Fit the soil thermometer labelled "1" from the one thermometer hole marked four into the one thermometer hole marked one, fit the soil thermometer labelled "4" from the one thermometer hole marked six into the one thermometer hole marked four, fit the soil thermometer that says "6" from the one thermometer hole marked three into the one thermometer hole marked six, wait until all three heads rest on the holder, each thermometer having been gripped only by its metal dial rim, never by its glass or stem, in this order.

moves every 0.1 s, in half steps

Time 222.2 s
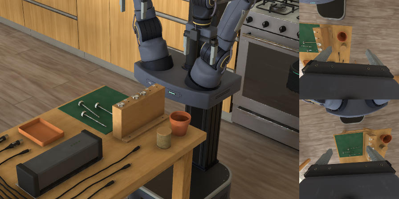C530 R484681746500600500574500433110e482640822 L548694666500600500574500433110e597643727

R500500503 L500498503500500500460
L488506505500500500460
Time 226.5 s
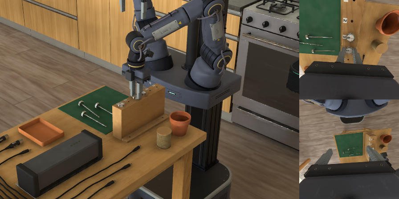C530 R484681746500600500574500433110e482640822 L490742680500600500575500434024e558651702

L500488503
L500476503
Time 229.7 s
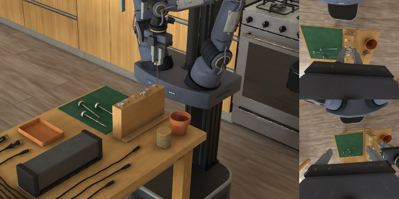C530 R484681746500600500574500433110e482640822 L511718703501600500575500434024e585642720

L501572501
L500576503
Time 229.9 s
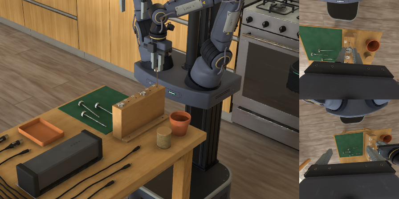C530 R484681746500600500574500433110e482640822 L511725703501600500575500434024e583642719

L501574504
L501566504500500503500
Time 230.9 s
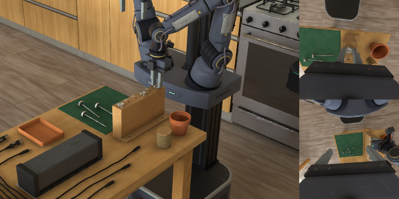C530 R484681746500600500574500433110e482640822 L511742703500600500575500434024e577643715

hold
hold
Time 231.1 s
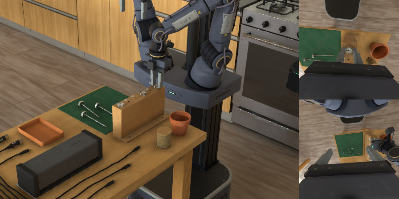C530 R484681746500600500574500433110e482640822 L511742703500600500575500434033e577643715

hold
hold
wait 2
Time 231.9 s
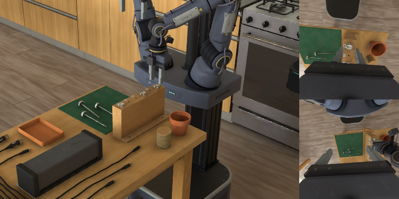C530 R484681746500600500574500433110e482640822 L509736702500600500575500434038e579643716

L451484442
L440494430
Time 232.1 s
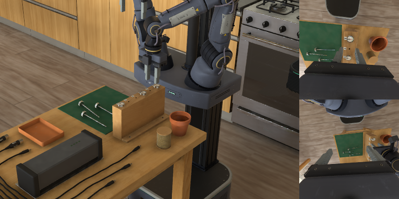C530 R484681746500600500574500433110e482640822 L504734696500600500575500434038e574644713

L435500424
L432500421
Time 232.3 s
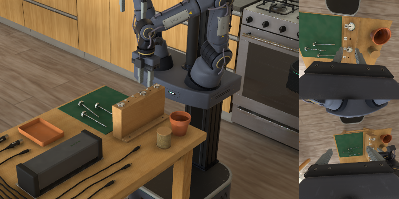C530 R484681746500600500574500433110e482640822 L499734690500600501575500434038e567646709

L434498423
L435498424
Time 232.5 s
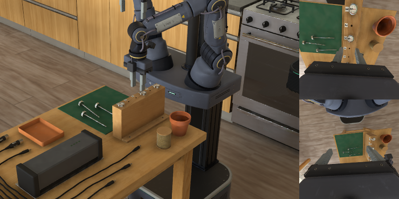C530 R484681746500600500574500433110e482640822 L492734682500600501575500434038e560649705

L438500427
L440502433
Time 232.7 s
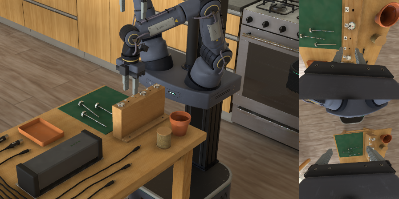C530 R484681746500600500574500433110e482640822 L484734672500600501575500434038e553653701

L455512449
L471520467
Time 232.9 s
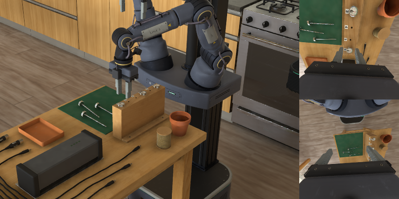C530 R484681746500600500574500433110e482640822 L479735667500600501575500434038e547657698

L488514484
hold
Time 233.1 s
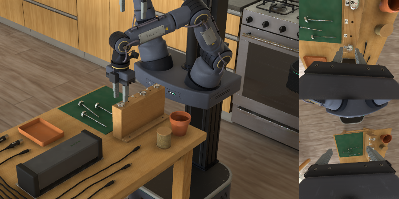C530 R484681746500600500574500433110e482640822 L476737664500600500575500434038e545659697

L501498501
hold
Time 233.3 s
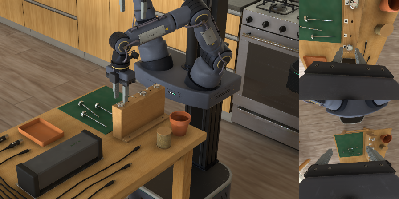C530 R484681746500600500574500433110e482640822 L476737664500600500575500434038e545659697

hold
hold
L501510501500500500494
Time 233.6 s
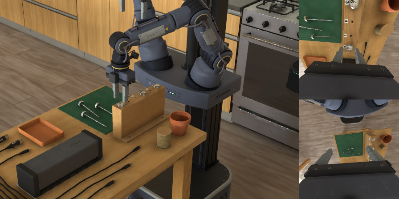C530 R484681746500600500574500433110e482640822 L476737664500600500575500434038e545659697

L501520501e499508490
L501526501
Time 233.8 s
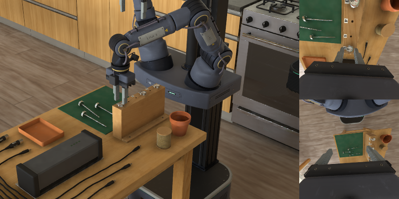C530 R484681746500600500574500433110e482640822 L476740664500600500575500434032e545660696

L501522501
L503512500
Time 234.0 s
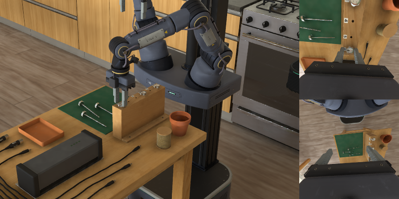C530 R484681746500600500574500433110e482640822 L476742664500600500575500434032e545661695

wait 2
L501498501500500500468
hold
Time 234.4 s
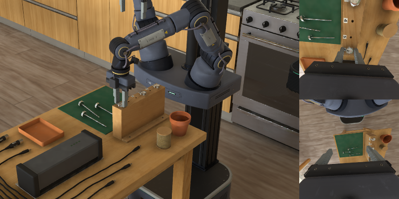C530 R484681746500600500574500433110e482640822 L476742664500600500575500434032e545661695

hold
hold
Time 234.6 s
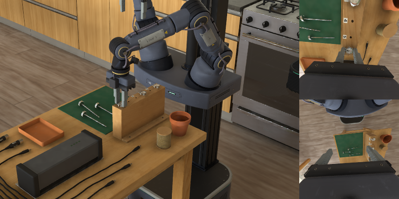C530 R484681746500600500574500433110e482640822 L477742664500600500575500434024e545661695

hold
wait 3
L500488503
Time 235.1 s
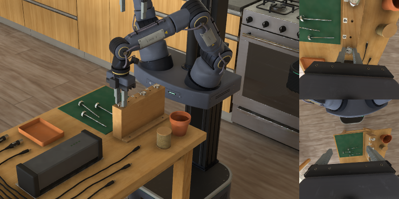C530 R484681746500600500574500433110e482640822 L477742664500600500575500434024e545661695

L500476503
L500458503
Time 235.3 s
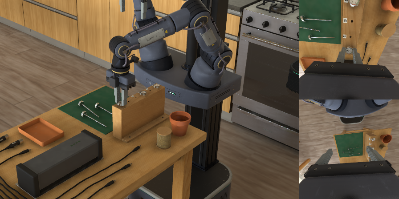C530 R484681746500600500574500433110e482640822 L477741664501600500575500434024e545660696

L500446503
L500436503
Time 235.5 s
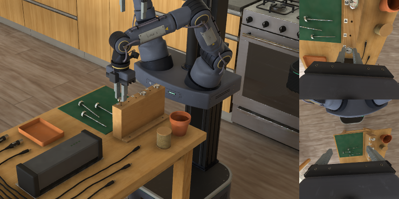C530 R484681746500600500574500433110e482640822 L477737664500600500575500434024e546659697

L500428503
L500424503
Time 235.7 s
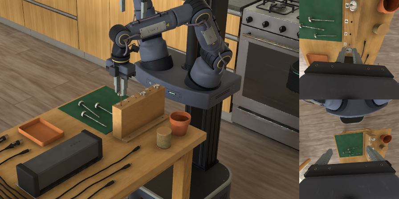C530 R484681746500600500574500433110e482640822 L477730664500600501575501434024e546658698

L501422501
L501426501
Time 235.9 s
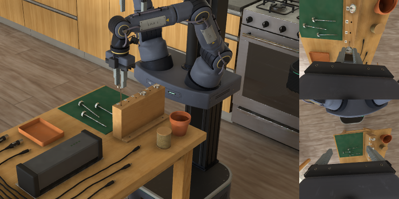C530 R484681746500600500574500433110e482640822 L476720664500600500575500434024e546657699

L503426503
L508432509
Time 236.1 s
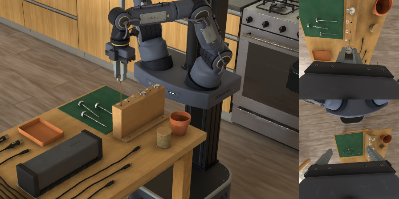C530 R484681746500600500574500433110e482640822 L476712664500600500575500434024e546656700

L519438521
L539458543
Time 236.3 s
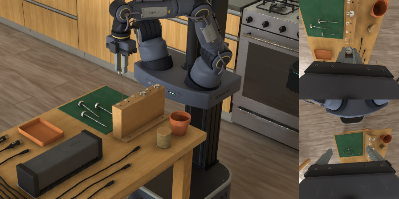C530 R484681746500600500574500433110e482640822 L477707665500600500575500434024e547655702

L556484563
L557502564
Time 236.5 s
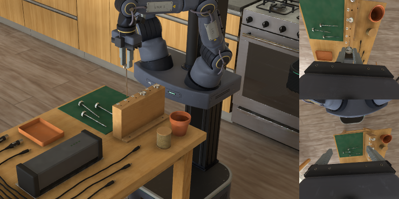C530 R484681746500600500574500433110e482640822 L483704672500600500575500434024e554651705

L548510557
L529524536
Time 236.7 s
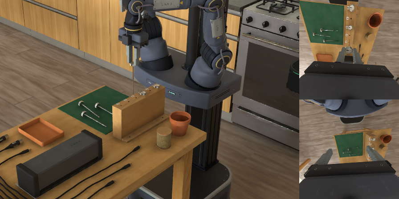C530 R484681746500600500574500433110e482640822 L488705677500600500575500434024e561647708

L513530518
L505522506
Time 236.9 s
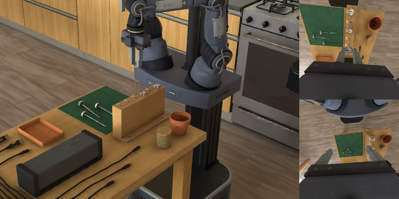C530 R484681746500600500574500433110e482640822 L490708680500600500575500434024e563647709

hold
hold
